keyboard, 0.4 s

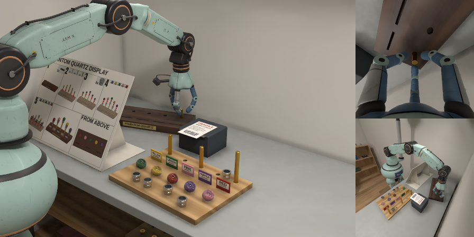R 18 623 1595, 2 100 1, 33 -1 94, 32, tips 0 -24 147, 21 12 146, -21 12 146. Base. Camera 683, 0 38 92, 100 -1 0

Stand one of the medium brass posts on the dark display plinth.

> a1 r26 s12
